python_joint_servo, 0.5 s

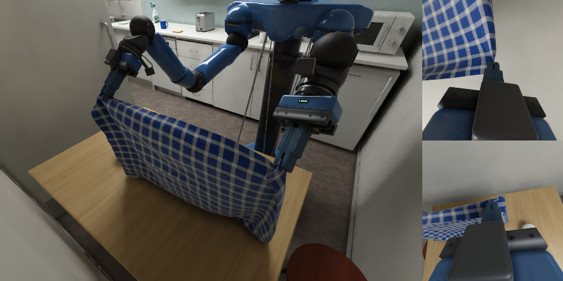R joints 5 68 77 4 -94 -3, 814 -266 1152, 79 0 -62, 1 -100 1, 2. L joints 5 70 73 5 -91 152, 829 266 1157, 79 -1 -61, 27 91 33, 2. Torso joints 486. Camera 1093 292 1402, -64 -43 -64, -55 83 -1
right.servo_j([0.090, 1.191, 1.349, 0.074, -1.638, -0.060])
right.gripper.move(0.002)
left.servo_j([0.094, 1.228, 1.268, 0.086, -1.587, 2.651])
left.gripper.move(0.002)
torso.move(0.486)

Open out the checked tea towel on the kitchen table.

right.servo_j([0.082, 1.517, 0.802, 0.069, -1.325, -0.061])
right.gripper.move(0.000)
left.servo_j([0.091, 1.527, 0.775, 0.085, -1.307, 2.635])
left.gripper.move(0.001)
